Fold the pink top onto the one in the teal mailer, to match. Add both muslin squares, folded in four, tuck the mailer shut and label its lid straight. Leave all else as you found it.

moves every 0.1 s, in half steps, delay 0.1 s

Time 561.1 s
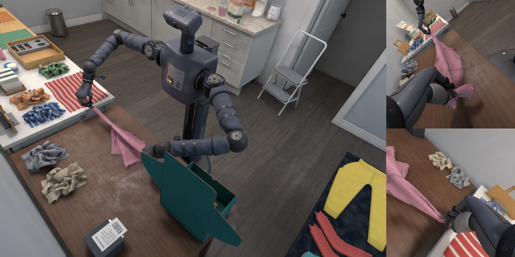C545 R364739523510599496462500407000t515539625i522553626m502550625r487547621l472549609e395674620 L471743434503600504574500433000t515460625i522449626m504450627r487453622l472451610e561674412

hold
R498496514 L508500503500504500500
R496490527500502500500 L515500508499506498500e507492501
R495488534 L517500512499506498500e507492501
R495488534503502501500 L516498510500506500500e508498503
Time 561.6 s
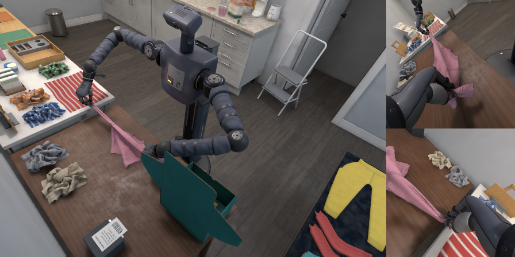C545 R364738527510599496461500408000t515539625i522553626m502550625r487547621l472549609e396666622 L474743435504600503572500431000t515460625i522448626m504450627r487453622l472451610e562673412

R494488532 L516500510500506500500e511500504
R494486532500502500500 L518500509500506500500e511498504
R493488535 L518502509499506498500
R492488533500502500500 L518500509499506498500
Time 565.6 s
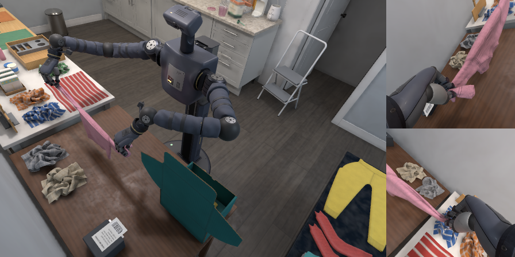C545 R331697513510599495451501413000t515540625i522553626m502550625r487547621l472549609e382684591 L443701414500600501595500531000t514459625i522448626m504450627r489455621l472451610e546653410

R487492487 L487492487500486500500
R491498491 L493500490500492500500
R495502494 L495504491498494501500
R504514503 L504516500500500500500
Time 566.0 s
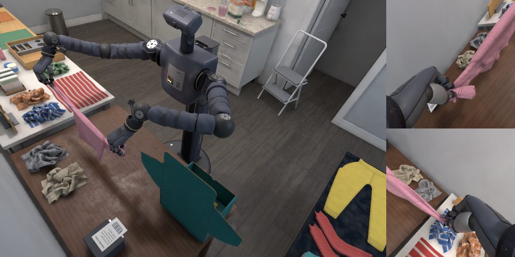C545 R326695509510599495450501414000t515540625i522553626m502550625r487547621l472549609e380683584 L439698410499600500590500543000t514459625i522449626m504450627r489455621l472451610e541651410

R512528514 L515532512499506498500
R517536521 L522538518499510498500
R521536523 L524538521500512500500
R527538527501498502500 L530542523500518500500
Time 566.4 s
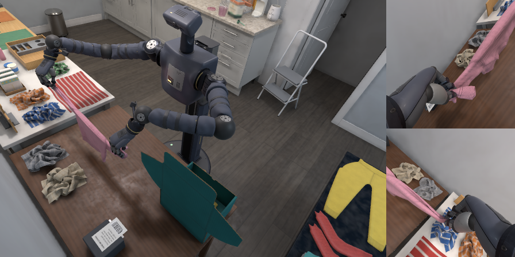C545 R329701511510599495449501414000t515540625i522553626m502550625r487547621l472549609e382685591 L441704413500600500592500539000t514459625i522449626m504450627r489455621l472451610e545654409

R532540529 L536546527503526501500
R534540532500496500500 L539546529504530500500
R537538533 L540544531503532501500e540516504
R536540531500496500500 L539544532502532499500
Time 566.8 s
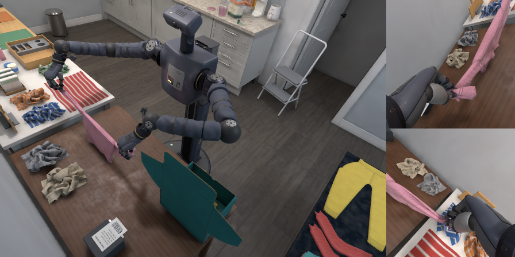C545 R334708516509600496451501413000t515540625i522553626m502550625r487547621l472549609e386686600 L447712417500600501597500524000t514459625i522448626m504450627r489458620l472451610e551658410

R536540531500496500500 L539544532502532499500
R536540531499496498500 L538544530503530501500
R535538529499496498500 L537544528503530501500
R531534527500496500500 L534538528503530501500
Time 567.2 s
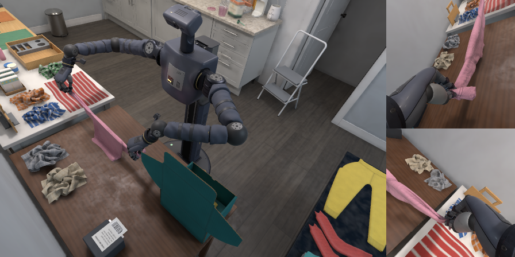C545 R342717523509599496453500412000t515540625i522553626m502550625r487547621l472549609e391682612 L455721424500600503600500501000t514459625i522449626m504450627r489458619l472451610e558662411

R528528524 L531534522502530499500
R527526522500498500500 L529530521502532499500
R527526522499496498500 L529530521502532499500
R527526522 L530530520502530499500
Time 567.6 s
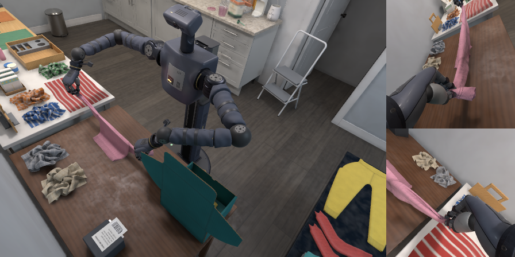C545 R348723528509600496455500411000t515540625i522553626m502550625r487547621l472549609e395672620 L462729430501600504598500478000t514459625i522449626m504450627r489458619l472451610e562665412

R527526522500498500500 L530530520502530499500
R527526522500498500500 L530530520500530500500
R527526522500496500500 L529532521500530500500
R527526522 L529530521502530499500
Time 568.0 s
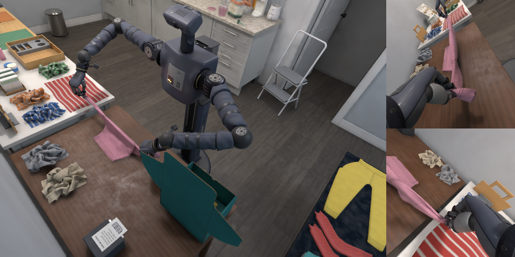C545 R355730534509599496457500410000t515540625i522553626m502550625r487547621l472549609e397653622 L470737435502600504589500454000t514459625i522449626m504450627r489458619l472451610e565669413

R524524521500498500500 L528528520502530499500e500504500
R514514515 L518518513500518500500e496502500
L504506504500506500500
R500500500
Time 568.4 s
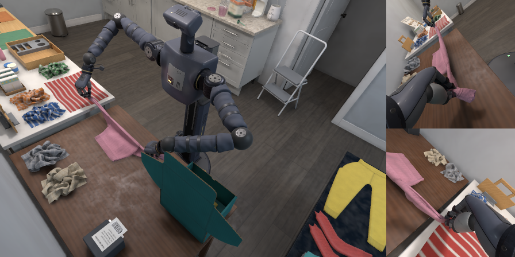C545 R359734537509599496459500409000t515540625i522553626m502550625r487547621l472549609e398648623 L474741438503600504580501440000t514459625i522449626m504450627r489458619l472451610e565670413

hold
hold
hold
hold
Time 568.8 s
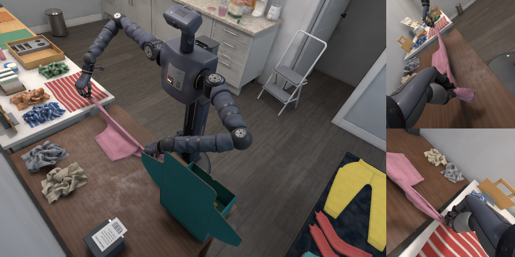C545 R359734537509599496459500409000t515540625i522553626m502550625r487547621l472549609e398649623 L474742438503600505580501440000t514459625i522449626m504450627r489458619l472451610e565670413

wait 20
R514492515 L513488513
R528482529 L525476528
R533476535 L531472531
R533478535 L531472531499500498500
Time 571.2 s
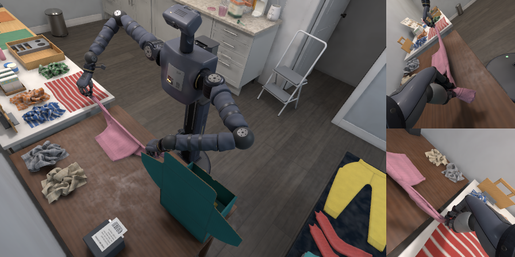C545 R363732541509599496459500409000t515540625i522553626m502550625r487547621l472549609e402640624 L477738442503600505580501440000t514459625i522449626m504450627r489458619l472451610e570669414

R531480534 L527472531
R527482531 L524474530
R517488521 L516484519
hold
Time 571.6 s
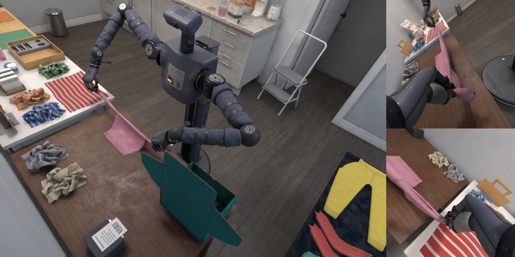C545 R369727548509599496459500409000t515540625i522553626m502550625r487547621l472549609e408634627 L483733448504600504580500440000t514459625i522449626m504450627r489458619l472451610e575667417

hold
hold
hold
hold
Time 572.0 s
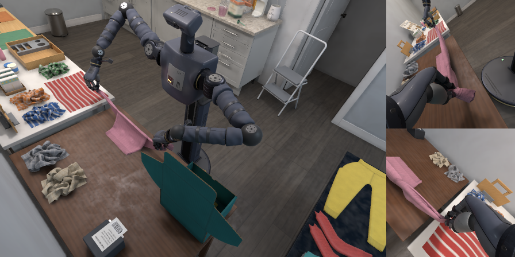C545 R370727548509599496459500409000t515540625i522553626m502550625r487547621l472549609e408634627 L483733448504600504580500440000t514459625i522449626m504450627r489458619l472451610e575667416

hold
hold
hold
R487500488499498498500 L489502488498502501500
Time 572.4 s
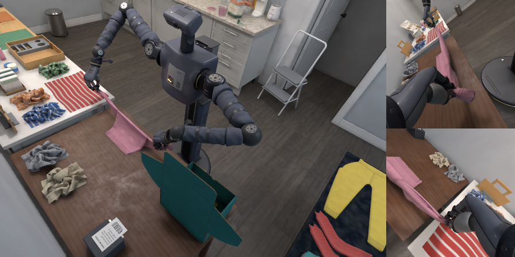C545 R370727548509599496459500409000t515540625i522553626m502550625r487547621l472549609e408634627 L483733448504600504580500440000t514459625i522449626m504450627r489458619l472451610e575667416

R478500478 L479504477
R472502471 L474506471500504500500
R471504470 L474508471500504500500
R474514471e471528483 L477520471500504500500e473502487
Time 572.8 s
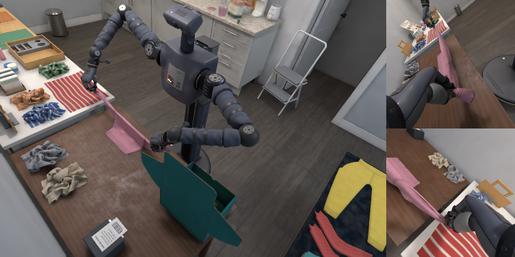C545 R365728543510599496460500409000t515540625i522553626m502550625r487547621l472549609e403639625 L479734443503600504579500438000t514459625i522449626m504450627r489458619l472451610e570668414

R476526470 L478532473500504500500
R476534470 L477538471498504501500
R477534471 L478536473498504501500
R485522483 L486522485
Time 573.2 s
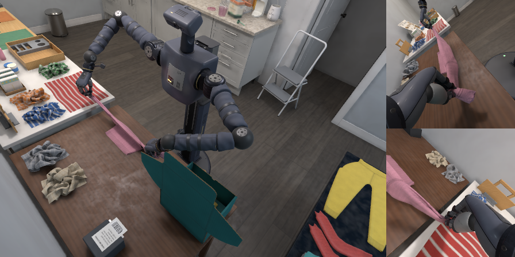C545 R360733537510599496460500409000t515540625i522553626m502550625r487547621l472549609e397651623 L474741437503600503577500436000t514459625i522449626m504450627r489458619l472451610e563670412

L496506496
hold
hold
hold
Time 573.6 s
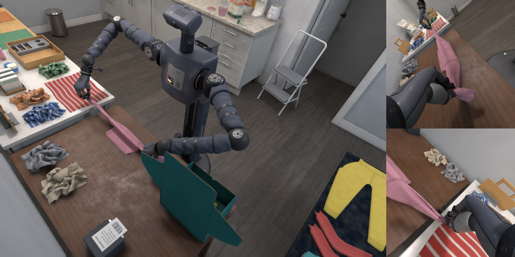C545 R358735535510599496459500409000t515540625i522553626m502550625r487547621l472549609e397653623 L472742436503600503576500435000t514459625i522449626m504450627r489458619l472451610e563671412

hold
hold
L500498500
hold
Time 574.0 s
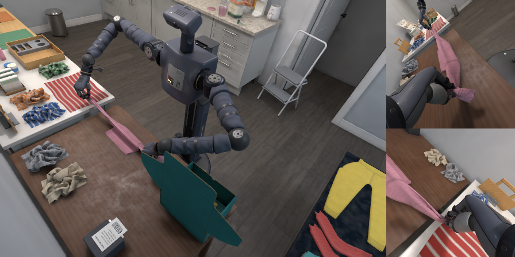C545 R358735535510599496460500409000t515540625i522553626m502550625r487547621l472549609e397653623 L472742436503600503576500435000t514459625i522449626m504450627r489458619l472451610e563671412

hold
hold
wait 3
R498486496 L498486496
R496472496 L496472496502500499500
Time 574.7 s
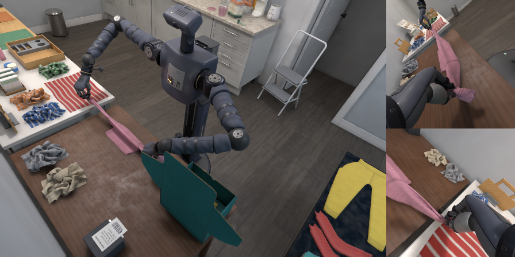C545 R358735535510599496460500409000t515540625i522553626m502550625r487547621l472549609e397653623 L472742436503600503576500435000t514459625i522449626m504450627r489458619l472451610e563670412

R493466495 L495464494
R495466494 L496466493
R495466494501502502500 L496464493
R496468496 L496468496
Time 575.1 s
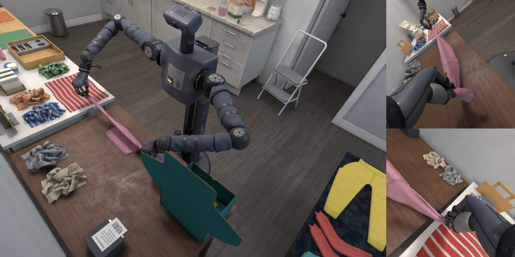C545 R357728534510599496459500409000t515540625i522553626m502550625r487547621l472549609e397650623 L471734435503600504576500435000t514459625i522449626m504450627r489458619l472451610e563668412

R496480497 L496480497
hold
hold
hold
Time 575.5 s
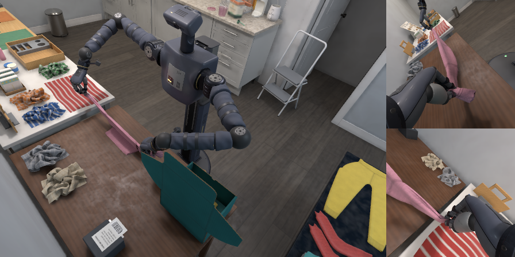C545 R356724533509599496459500409000t515540625i522553626m502550625r487547621l472549609e398649623 L471731434503600504576500435000t514459625i522449626m504450627r489458619l472451610e563668412

L502500499
hold
L502500499
L503500501
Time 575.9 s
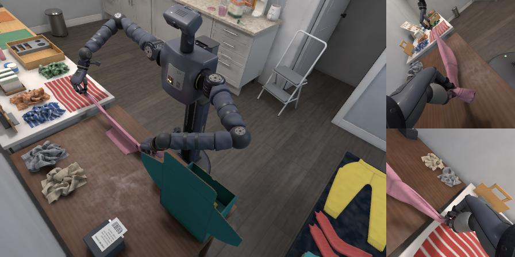C545 R356724533509599496459500409000t515540625i522553626m502550625r487547621l472549609e398649623 L471731434503600504576500435000t514459625i522449626m504450627r489458619l472451610e563668412

hold
L502500499
hold
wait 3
R519500520500498500500 L517500521500498500500e518492504
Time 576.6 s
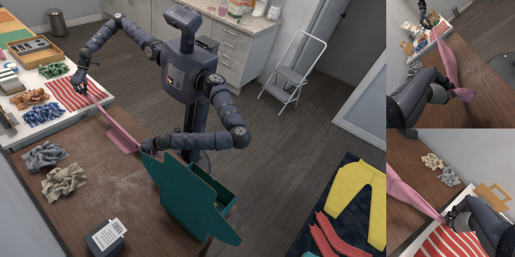C545 R356724533509599496459500409000t515540625i522553626m502550625r487547621l472549609e398649623 L471731434503600504576500435000t514459625i522449626m504450627r489458619l472451610e563668412

R536502540 L535500538e534488510
R543498550500498500500 L544498547500498500500
R545498549 L544498547500496500500
R541502546500496500500 L541500546
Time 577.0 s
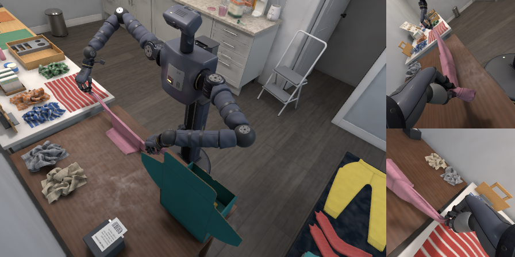C545 R364725541509599496460500408000t515540625i522553626m502550625r487547621l472549609e405637626 L478731442503600504577500437000t514459625i522449626m504450627r489458619l472451610e571666415

R540504547 L539500545500496500500
R541502546 L539500545
R540502543501498497500 L537500542502498499500
R519506520501496497500 L518504518
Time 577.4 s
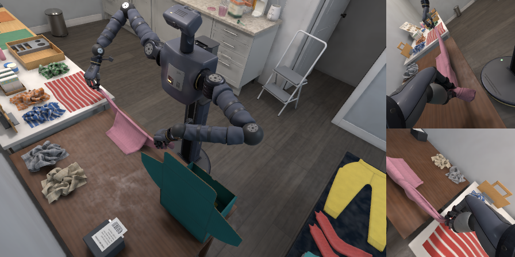C545 R371725550509599496461500408000t515540625i522553626m502550625r487547621l472549609e412633630 L485731451503600504579500439000t514459625i522449626m504450627r489458619l472451610e577666418

R496510496500494500500 L496510493500500500500
R482512482500494500500 L482516482500502500500
R478514480502494499500e474516488 L481518480
R479522477502494499500e465528484 L480526479500504500500
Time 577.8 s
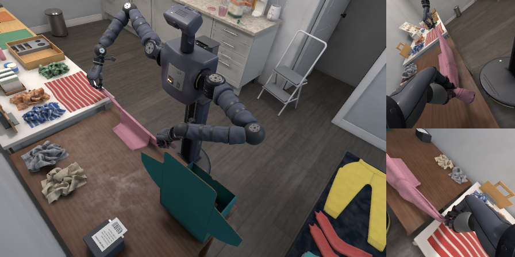C545 R373727551510599496465500406000t515540625i522553626m502550625r487547621l472549609e412636631 L486733452503600505579500439000t514459625i522449626m504450627r489458619l472451610e578667418

R482528473500492500500e463540485 L478536475500504500500
R478532471498490501500 L477542471500504500500
R477534467500490500500 L475542472500506500500
R486526455500484500500 L481536480500506500500
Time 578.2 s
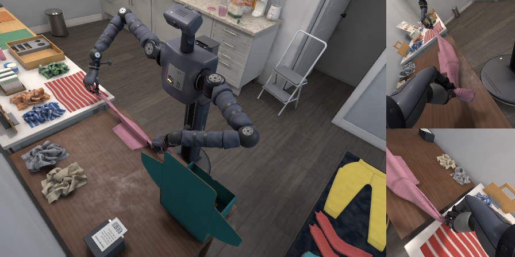C545 R368733546510599497470500404000t515540625i522553626m502550625r487547621l472549609e404644628 L482740446503600505577500437000t514459625i522449626m504450627r489458619l472451610e572669415

R499516445499478498500 L489526488498506501500
R505512439499476498500 L495522494498506501500
R506512436499476498500 L494522496500506500500
R503512436499476498500 L493522495500506500500
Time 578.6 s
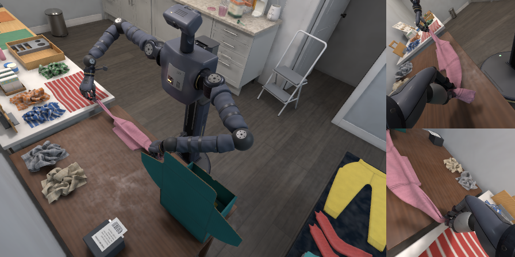C545 R367737535512599498485500401000t515540625i522553626m502549625r487547621l472549609e397660624 L479747443504600504574500433000t514459625i522449626m504450627r489458619l472451610e567672414

R502514438499476498500 L492522493500506500500e484504495
R498524447499480498500 L492518493500506500500
R494534456499484498500 L491516491500506500500
R492538462500484500500 L494514492500508500500
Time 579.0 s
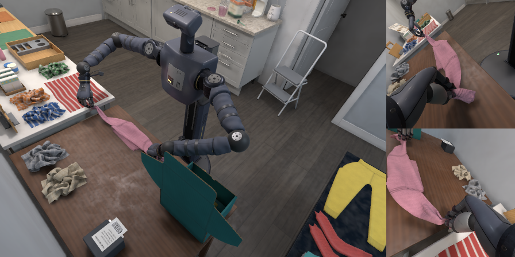C545 R367742521514599500503500400000t515540625i522553626m502549625r487547621l472549609e392683613 L477752442504600504571500429000t514459625i522449626m504450627r489458619l472451610e562674412

R493540463501484502500 L492514493500508500500
R492542462500486500500 L491514491500506500500
R490540462500486500500 L491516491500506500500
R490540462500486500500 L491514491500508500500
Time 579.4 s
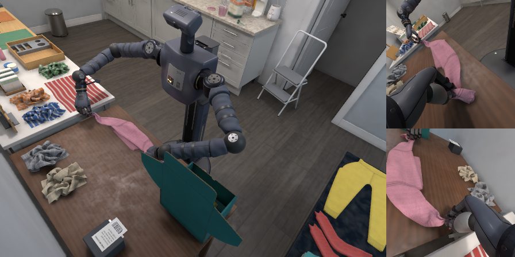C545 R365750513514599502513500401000t515540625i522553626m502549625r487547621l472549609e390692604 L475755440504600504567500426000t514459625i522449626m504450627r489458619l472451610e559676412

R491538464500486500500 L491512491498508501500
R495524478 L495508494
R499506494499496503500
hold
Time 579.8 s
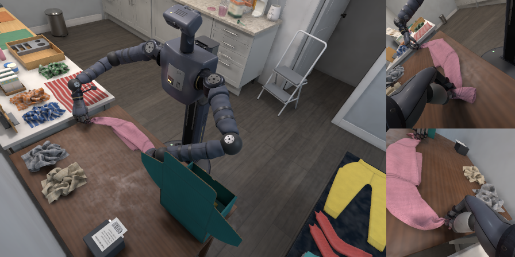C545 R363758506514599503522500403000t515540625i522553626m502549625r487547621l472549609e389699594 L473757438504600503564500423000t514459625i522449626m504450627r489458619l472451610e556678412

R501498502
hold
hold
hold
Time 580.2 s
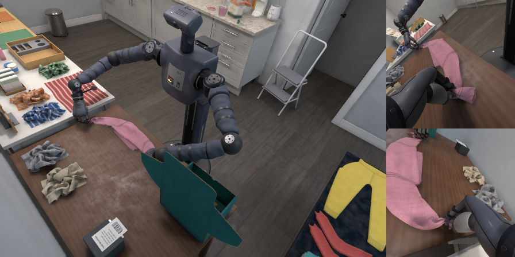C545 R363757507513599503523500403000t515540625i522553626m502549625r487547621l472549609e389699594 L473757438504600503564500423000t514459625i522449626m504450627r489458619l472451610e556678412

L500500500
hold
hold
Lt507458475i496526487
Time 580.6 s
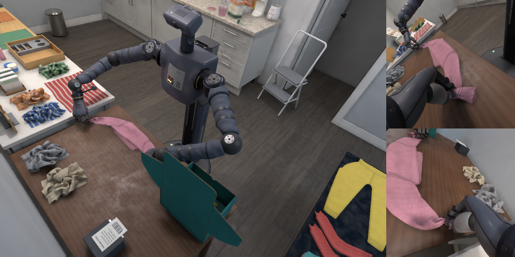C545 R363757507513599503523500403000t515540625i522553626m502549625r487547621l472549609e389699595 L473757438504600503564500423000t514459625i522449626m504450627r489458619l472451610e556678412

Lt505469484i497517492m501508494r499494501l499496500
Lt502493495i499500498m500495497r498486502l499489500
Lt501511499i499487500m500487499r499482502l500482501
Lt501515500i499487499m500486499r499481502l500488500
Lt501516502i499486499m500488500r500488501l500493499
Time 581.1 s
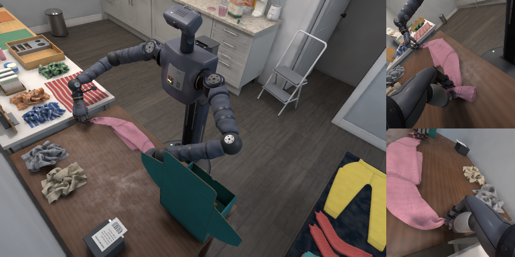C545 R363757507513599503523500403000t515540625i522553626m502549625r487547621l472549609e389699595 L473757438504600503564500423013t515466623i521439626m504438625r488440622l472435610e556678412

Lt500507501i500494500m500495500r500494500l501496499
Lt500501500i500499500m500499500l501497500
Lm500501500
Lt500499500
Li500501500m500501500
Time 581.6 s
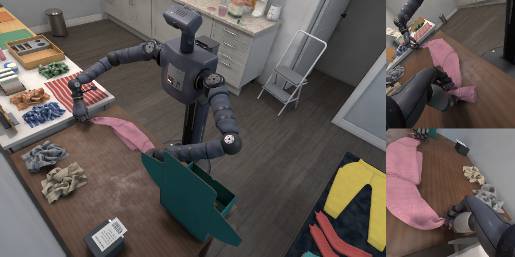C545 R363757507513599503523500403000t515540625i522553626m502549625r487547621l472549609e389699595 L473757438504600503564500423024t515473624i521434625m504434625r487434622l472432609e556678412

Lt500496500i500502500r500505500l500505500
Lt501490498i500505499m500503499
Lt501486496i500507498m500504498l500505500
Lt501492498i500504499m500503499r500503500l500503500
Lt500499500i500501500m500501500
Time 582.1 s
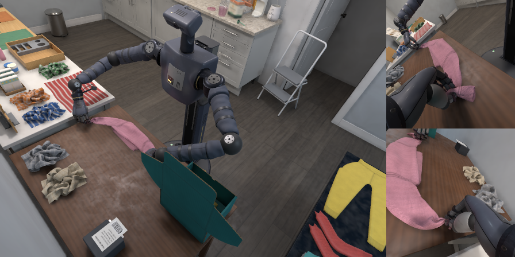C545 R363757507513599503523500403000t515540625i522553626m502549625r487547621l472549609e389699595 L473757438504600503564500423007t516461621i521440624m504437624r487439622l472437610e556678412

Lt499505502i500498501
Lm500500501r500501500l500501500
Lt500504501r500502500l500502500
hold
hold
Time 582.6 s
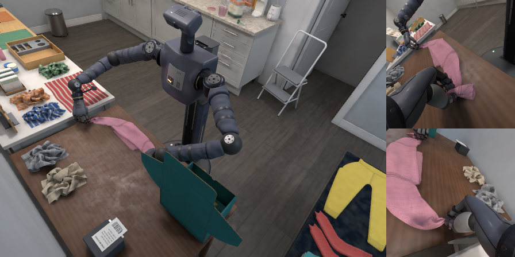C545 R363757507513599503523500403000t515540625i522553626m502549625r487547621l472549609e389699595 L473757438504600503564500423013t516466623i521438625m504437625r487442622l472440609e556678412

Lt500501500
Lt500501501
Lt500502501
hold
L498488501502496499500i500498501r500499500l500499500
L496464502502492499500t500504500i500496501m500497500r500494500l500495500
L495448503500488500500t500507500i500493500m500494500r500490500l500492500
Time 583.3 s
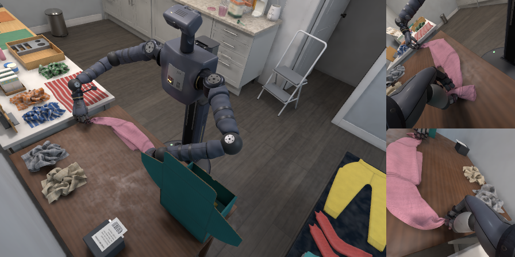C545 R363757507513599503523500403000t515540625i522553626m502549625r487547621l472549609e389699595 L473754438504600504566500425017t515469624i521436625m504437625r487441622l473439610e557676412

L495444503498486501500t500507500i500494500m500493500r500490500l500492500e515468499
L487458505500480500500r500493500l500492500
L477480512502474499500
L472498516501468497500
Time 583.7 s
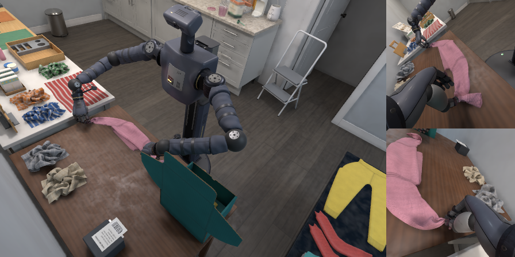C545 R364757507513599503523500403000t515540625i522553626m502549625r487547621l472549609e389699594 L470745440504600505577500436030t515476624i521431625m504430625r487430622l473429610e559672411

L471502517499466498500r500499500
L471502517499466498500
L469502518502466499500
L469502518502466499500
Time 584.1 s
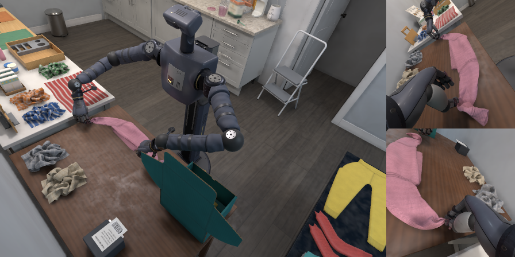C545 R363757507513599503523500403000t515540625i522553626m502549625r487547621l472549609e389699594 L464746443504600505589499454031t515476624i521431625m504430625r487429622l473428610e556671411

L471502517499466498500
L471502519499466498500
L471502519501466497500e470510497
L469502518502466499500
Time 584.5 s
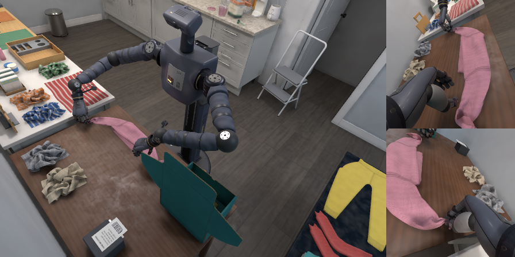C545 R363757507513599503523500403000t515540625i522553626m502549625r487547621l472549609e389699595 L457746448504600507598497481031t515476624i521431625m504430625r487429622l473428610e549672410

L469502518500466500500
L471502517499466498500
L471500517501466497500
L471502517502466499500
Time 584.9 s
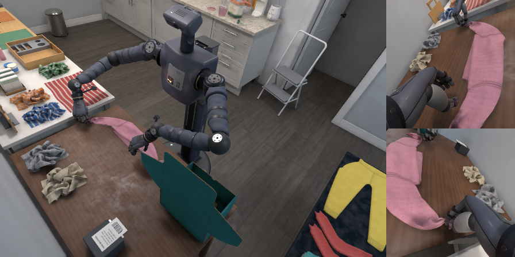C545 R363757507513599503523500403000t515540625i522553626m502549625r487547621l472549609e389699595 L450747451504600508600496506031t515476624i521431625m504430625r487429622l473428610e541678410

L469502518500466500500
L469502518499466498500
L471502517501466497500e448518508
L471502517499466498500
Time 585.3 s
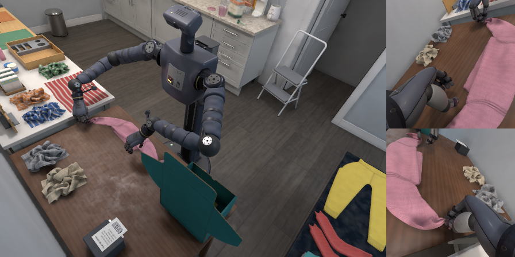C545 R363757507513599503523500403000t515540625i522553626m502549625r487547621l472549609e389699595 L444747455502600509595495531031t515476624i521431625m504430625r487429622l473428610e531684412

L471502517499466498500
L471502519502466499500
L471502519501468497500
L476500514499476498500
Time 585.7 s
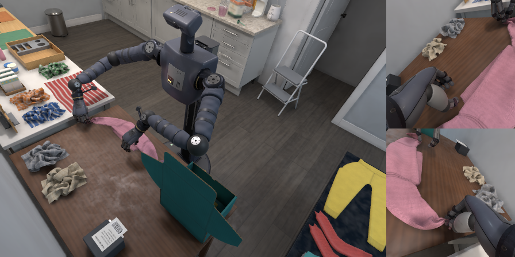C545 R363757507513599503523500403000t515540625i522553626m502549625r487547621l472549609e389699595 L438748459501599510585494552031t515476624i521431625m504430625r487429622l473428610e523688414

L488500506498488501500
hold
L503500501500500500500
hold
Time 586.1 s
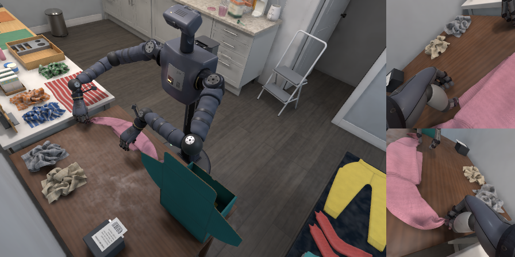C545 R363757507513599503523500403000t515540625i522553626m502549625r487547621l472549609e389699595 L436748460501600510581494559031t515476624i521431625m504430625r487429622l473428610e517690417

hold
L501522502
L503544505
L504556507498502501500e500524509
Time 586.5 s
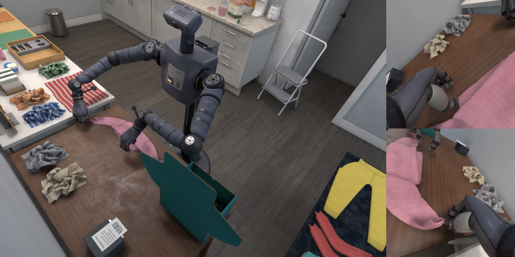C545 R363757507513599503523500403000t515540625i522553626m502549625r487547621l472549609e389699595 L436752461501600510581494559031t515476624i521431625m504430625r487429622l473428610e517693418

L503550505
L502530504
hold
hold
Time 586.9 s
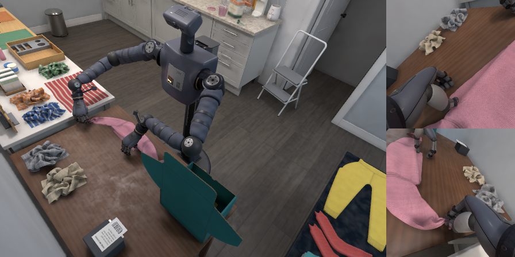C545 R363757507513599503523500403000t515540625i522553626m502549625r487547621l472549609e389699595 L436759461500600509581495558031t515476624i521431625m504430625r487429622l473428610e517696419

hold
L500502500
L500506500
L501508502
L501506502
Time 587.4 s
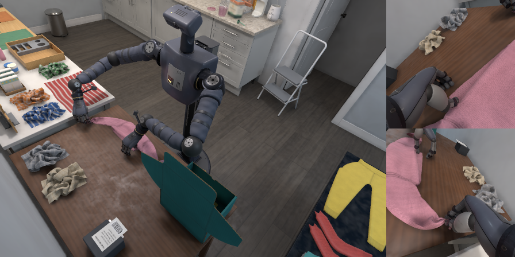C545 R363757507513599503523500403000t515540625i522553626m502549625r487547621l472549609e389699595 L436760461500600509581495558030t515476624i521431625m504430625r487429622l473428610e517696419

L501508502
Lm500500501
L501508502i500499500
hold
Lm500499502
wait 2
L504508503t500495500i500504500m500504501r500505500l500505500
